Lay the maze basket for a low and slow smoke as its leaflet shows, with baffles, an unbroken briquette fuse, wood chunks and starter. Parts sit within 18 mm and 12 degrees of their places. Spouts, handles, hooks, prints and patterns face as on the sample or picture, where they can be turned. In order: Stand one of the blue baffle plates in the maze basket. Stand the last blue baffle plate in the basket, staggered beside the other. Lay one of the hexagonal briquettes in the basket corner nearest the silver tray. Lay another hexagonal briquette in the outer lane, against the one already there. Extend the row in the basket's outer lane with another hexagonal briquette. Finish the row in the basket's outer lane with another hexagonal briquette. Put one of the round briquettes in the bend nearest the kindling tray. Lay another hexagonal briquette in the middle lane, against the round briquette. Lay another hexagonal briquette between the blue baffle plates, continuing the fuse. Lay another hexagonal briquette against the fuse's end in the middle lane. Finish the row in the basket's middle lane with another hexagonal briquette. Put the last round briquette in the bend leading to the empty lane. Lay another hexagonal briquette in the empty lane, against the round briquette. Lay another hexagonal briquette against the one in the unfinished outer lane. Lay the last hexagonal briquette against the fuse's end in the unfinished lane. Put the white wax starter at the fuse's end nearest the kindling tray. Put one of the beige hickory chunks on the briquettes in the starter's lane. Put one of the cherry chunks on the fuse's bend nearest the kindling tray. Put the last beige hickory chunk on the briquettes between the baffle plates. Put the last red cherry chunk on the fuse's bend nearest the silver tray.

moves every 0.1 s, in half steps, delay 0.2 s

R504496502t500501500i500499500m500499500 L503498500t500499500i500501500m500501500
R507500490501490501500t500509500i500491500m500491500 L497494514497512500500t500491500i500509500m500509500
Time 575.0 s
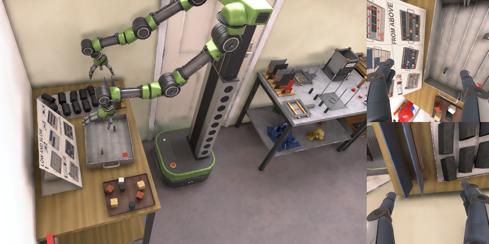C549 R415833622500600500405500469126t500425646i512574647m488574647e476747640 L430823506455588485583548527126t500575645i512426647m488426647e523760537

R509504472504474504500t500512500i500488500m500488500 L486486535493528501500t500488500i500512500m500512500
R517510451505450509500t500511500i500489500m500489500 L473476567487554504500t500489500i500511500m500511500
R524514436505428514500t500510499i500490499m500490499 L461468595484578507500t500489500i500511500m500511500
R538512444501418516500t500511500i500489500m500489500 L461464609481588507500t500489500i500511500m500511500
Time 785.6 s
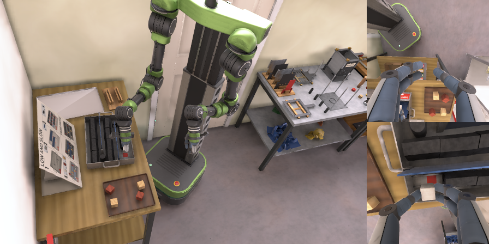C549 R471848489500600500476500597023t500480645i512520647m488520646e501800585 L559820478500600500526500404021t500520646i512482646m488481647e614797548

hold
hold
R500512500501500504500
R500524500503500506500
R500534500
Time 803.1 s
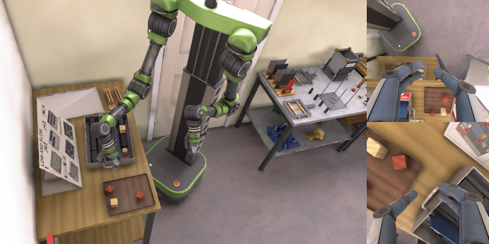C549 R452844457491599487415500553041t500470645i512529647m488529646e482786550 L559820478500600500526500404021t500520646i512482646m488481647e614797548

hold
hold
hold
hold
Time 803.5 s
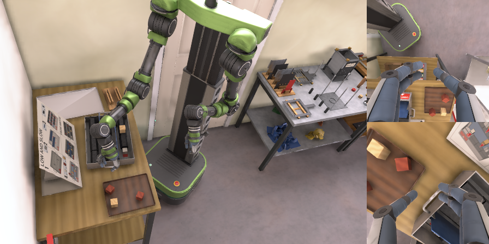C549 R452845455491599485413500550041t500470645i512529647m488529646e481785549 L559820479500600500526500404021t500520646i512482646m488481647e614797548

R499500501
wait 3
B501501500
B506508500
B515520500
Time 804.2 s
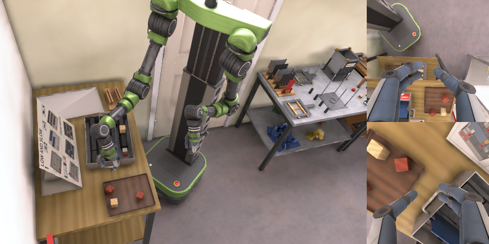C549 R452845455491599485414500550041t500470645i512529647m488529646e481785549 L559820478500600500526500404021t500520646i512482646m488481647e614797548

B523531500
B527536500
B525534500
B518524500
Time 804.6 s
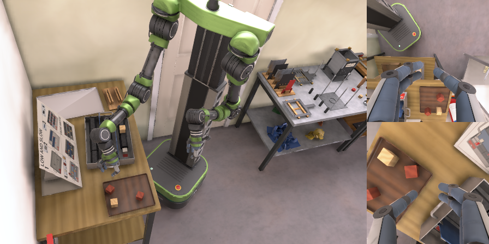C549 R455845445491598485414500550041t500470645i512529647m488529646e484785540 L562819468500600499526499403021t500520646i512482646m488481647e617797539

B507510500
hold
hold
hold
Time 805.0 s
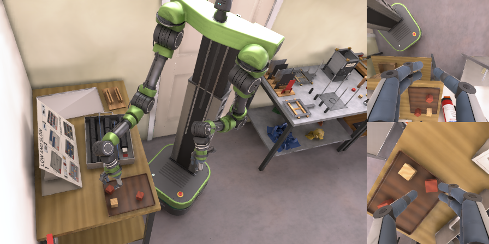C549 R460846432491599486414499550041t500470645i512529647m488529646e488785528 L567821455499600501526501404021t500520646i512482646m488481647e622797527

hold
hold
hold
hold
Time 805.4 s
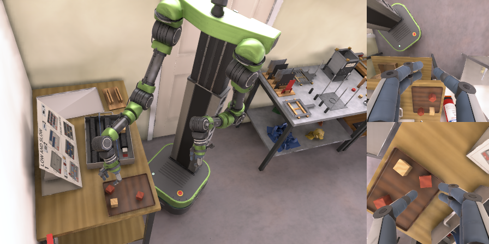C549 R458845436491598485414500550041t500470645i512529647m488529646e488785529 L565819459500600499526499403021t500520646i512482646m488481647e621797528

hold
hold
hold
hold
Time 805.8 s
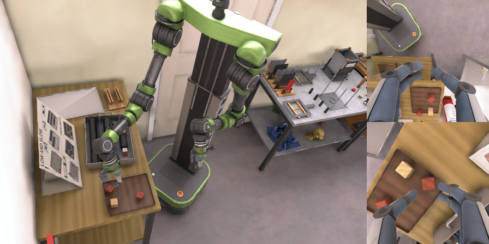C549 R459845434491599485414500550041t500470645i512529647m488529646e488785528 L566820457500600500526500404021t500520646i512482646m488481647e621797527

hold
hold
R500500500t500497500i500503500m500503500
R500504500
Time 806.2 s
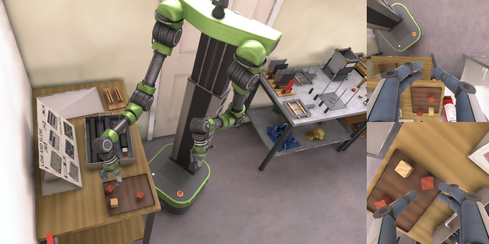C549 R459845434491599485414500550041t500470645i512529647m488529646e488785528 L566820457500600500526500403021t500520646i512482646m488481647e621797527

R500512500t500497500m500503500
R501520501
R501516501
R501510501
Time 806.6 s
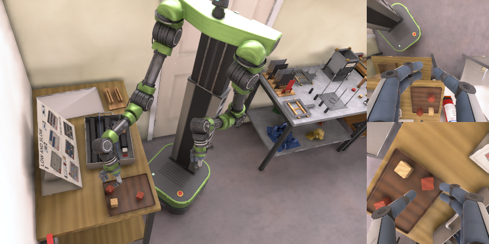C549 R458846434491599485414500550047t500468645i512531647m488531647e488785528 L566820458500600500526500404021t500520646i512482646m488481647e621797527

hold
hold
hold
hold
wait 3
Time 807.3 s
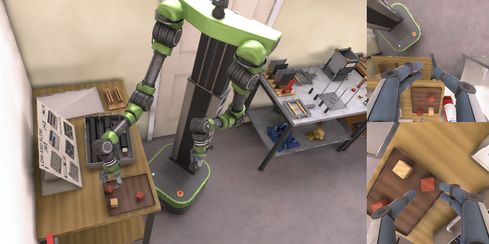C549 R459848434491599485414500550047t500467645i512532647m488532646e488785528 L566820457500600500526500404021t500520646i512482646m488481647e621797527

R500514500
R497532497500498500500
R496550496500496500500
R494558494
R497556497
R499546499
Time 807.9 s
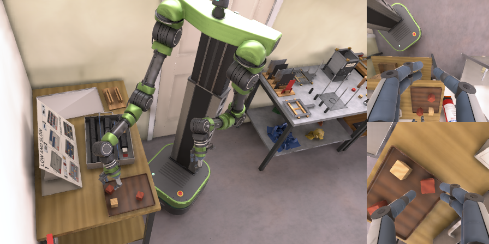C549 R458853433491599485413500549047t500467645i512532647m488532646e487784526 L566820457500600500526500404021t500520646i512482646m488481647e621797527

R501530501
hold
hold
hold
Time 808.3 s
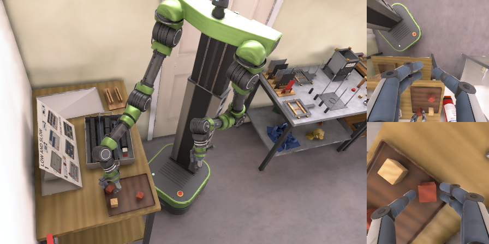C549 R458861433491599485413500549047t500467645i512532647m488532646e485781523 L566820457500600500526500404021t500520646i512482646m488481647e621797527

hold
Rt500505500i500495500m500495500
hold
Ri500495500m500495500
Rt500505500i500495500m500495500
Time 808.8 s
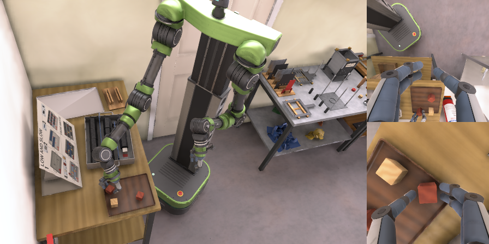C549 R458862432491599485413500549044t500469645i512530647m488530647e485781523 L566820457500600500526500403021t500520646i512482646m488481647e621797527

Rt500505500i500495500m500495500
Ri500495500m500495500
Rt500499500i500499500m500495500
Rt500502499i500498499m500499499
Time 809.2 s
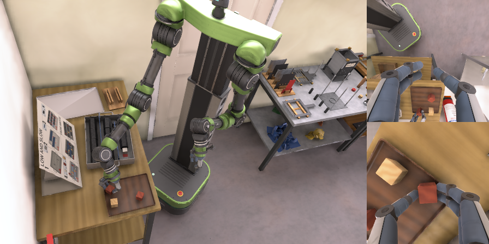C549 R458862432491599485413500549033t500475645i512525647m488524647e485781523 L566820457500600500526500404021t500520646i512482646m488481647e621797527

Rt500507498i500495499m500496499
Rt500512497i500493498m500494498
R500484503i500492498m500493498
R500456503t500511497m500492498
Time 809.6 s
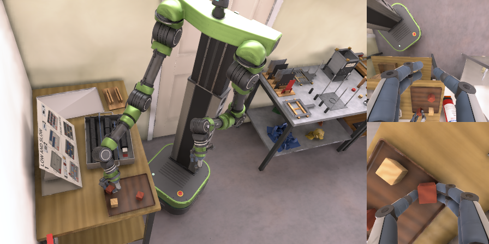C549 R458862432491599485413500549031t500475645i512524646m488523646e485781523 L566820457500600500526500404021t500520646i512482646m488481647e621797527

R493430513499506499500i500491498
R482414531499516499500t500510497
R464418564500532500500
R444430598500548500500
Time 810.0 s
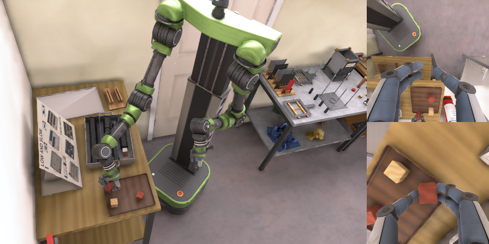C549 R457855433491598485413500550030t500476645i512524647m488523646e486782525 L566820457500600500526500404021t500520646i512482646m488481647e621797527

R428442624500562500500
R419450638500570500500
R416452644500572500500
R417454642501572501500
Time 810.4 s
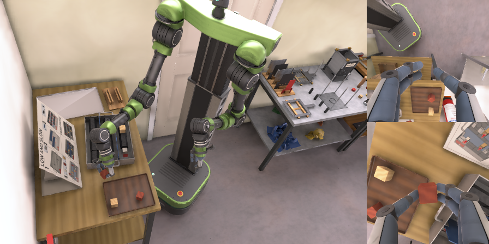C549 R448843448488598487430500571030t500476645i512523647m488523646e489790538 L566820457500600500526500403021t500520646i512482646m488481647e621797527

R425466630501566501500
R437488607501556501500
R456516578501540501500
R475542546500524500500
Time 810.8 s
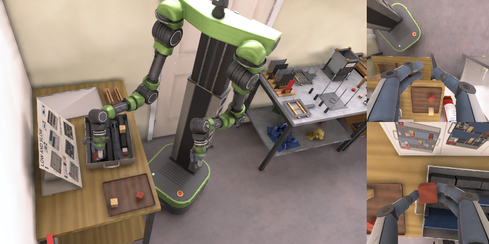C549 R434837471484598493462501593030t500476645i512524647m488523646e493796553 L566820458500600500526500404021t500520646i512482646m488481647e621797527

R488548522
R497534508
R500516503
R501504501501500501500
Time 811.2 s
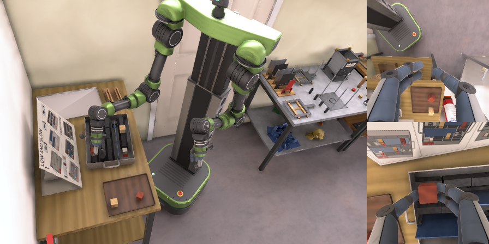C549 R430843478484599495476501597030t500476645i512524647m488523646e496798558 L566820457500600500526500404021t500520646i512482646m488481647e621797527

hold
hold
R501514499501500499500
R501530499
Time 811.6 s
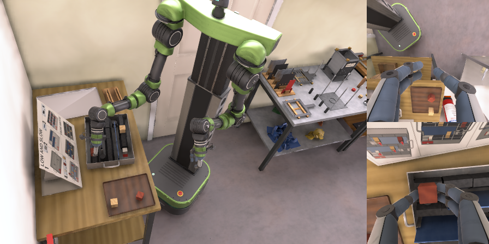C549 R429844478483598496476500597030t500476645i512524647m488523646e496798558 L566820457500600500526500404021t500520646i512482646m488481647e621797527

R501540499
R501540501501500499500
R501528501
hold
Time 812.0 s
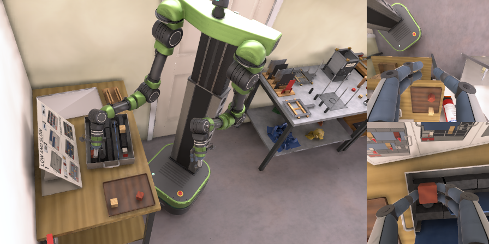C549 R429848478484599497476499597030t500476645i512524647m488523646e496798558 L566820457500600500526500403021t500520646i512482646m488481647e621797527

hold
hold
hold
hold
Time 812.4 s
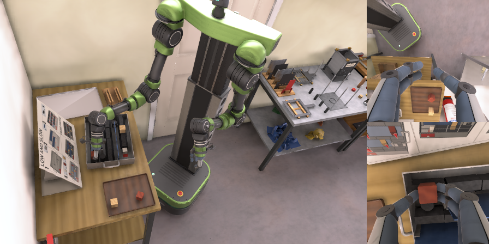C549 R429851478484599497476499597030t500476645i512523647m488523646e495798558 L566820457500600500526500404021t500520646i512482646m488481647e621797527

hold
R501502501
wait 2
Rt500507498i500493498m500494498
Rt500502499i500498499m500498499
Rt500499500i500501500m500501500
Rt500498500i500502500m500502500
Rt500497500i500503500m500503500
Rt500497500i500504500m500504500
hold
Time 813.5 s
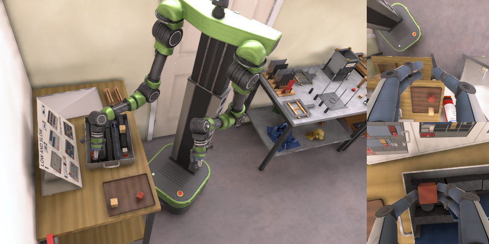C549 R430852478484599497476499597033t500475645i512525646m488525646e495798558 L566820457500600500526500404021t500520646i512482646m488481647e621797527

Rt500498500
R501494501
R501474501
R503452500
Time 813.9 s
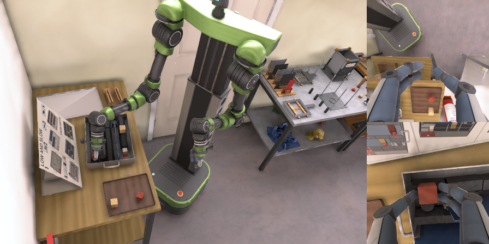C549 R430852478484599497476499597040t500471645i512529647m488528646e495798558 L566820457500600500526500404021t500520646i512482646m488481647e621797527

R506438494
R512436483497500500500t500499500
R529454453497498500500
R550474419496498498500
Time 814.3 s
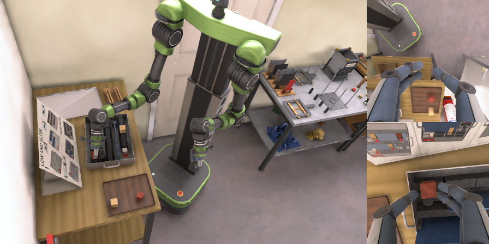C549 R430846478484599497476499597041t500471645i512529647m488529646e495798558 L566820457500600500526500404021t500520646i512482646m488481647e621797527

R571490386493498498500
R582498366492498500500
R590502356490498498500
R591502352490498498500
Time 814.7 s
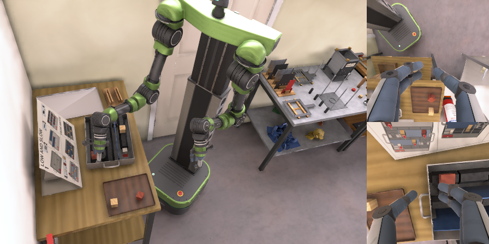C549 R436841467485599495475501597041t500470645i512529647m488529646e495797553 L566820458500600500526500404021t500520646i512482646m488481647e621797527

R591504352490498498500
R591504352490498498500
R590508356490498498500
R582512366490498498500
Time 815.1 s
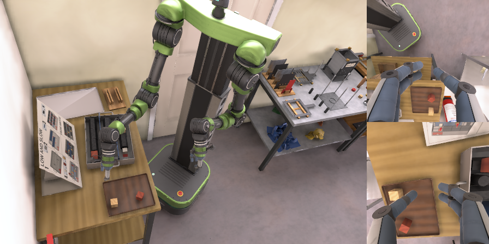C549 R452841440485598490474506596042t500470645i512529647m488529646e495793541 L566820457500600500526500404021t500520646i512482646m488481647e621797527

R563526398492498500500
R541536436
R521530469
R510518490
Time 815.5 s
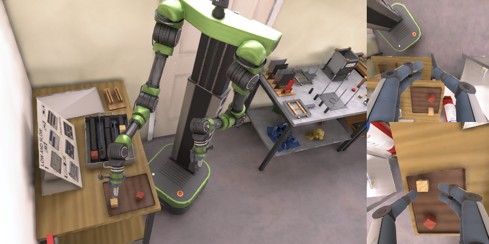C549 R465844419486598485473510596042t500470645i512529647m488529646e495786527 L566820457500600500526500403021t500520646i512482646m488481647e621797527

hold
hold
hold
hold
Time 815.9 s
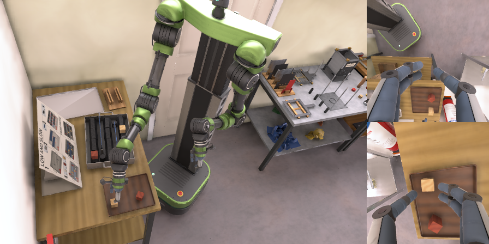C549 R467848416486598484473511596042t500470645i512529647m488529646e496784524 L566820457500600500526500403021t500520646i512482646m488481647e621797527

R497518497t500497500i500503500m500504500
R494536494
R495554491i500503500m500503500
R496560493
R496558496
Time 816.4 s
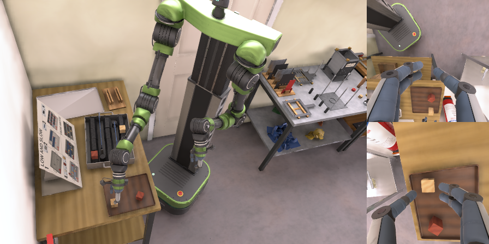C549 R466850416486598484473512596045t500468645i512530647m488531646e495784523 L566820457500600500526500404021t500520646i512482646m488481647e621797527

R499550501
R500532503
hold
hold
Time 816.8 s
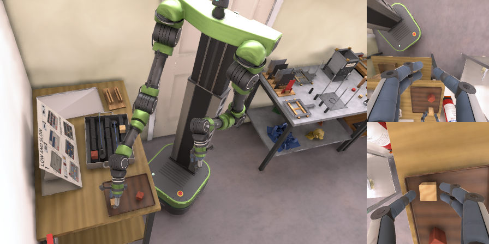C549 R466860414486598484473511596047t500467645i512532647m488532646e494780518 L566820457500600500526500404021t500520646i512482646m488481647e621797527

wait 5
R499496501
hold
hold
hold
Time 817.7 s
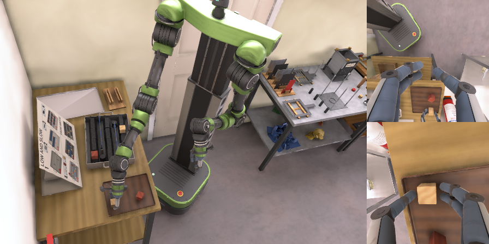C549 R466862414486598484473512596047t500467645i512532647m488532646e494780518 L566820457500600500526500404021t500520646i512482646m488481647e621797527

Rt500503500i500496500m500496500
Rt500504500i500495500m500495500
hold
Rt500504500i500495500m500496500
Rt500504500i500495500m500496500
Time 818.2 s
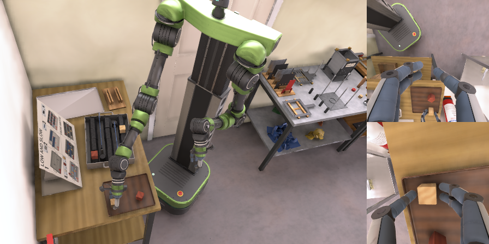C549 R465862414486598484473512596043t500469645i512529647m488529646e494779517 L566820457500600500526500404021t500520646i512482646m488481647e621797527

Ri500495500m500496500
Rt500504500i500495500m500496500
Rt500499500i500499500m500496500
Rm500500501
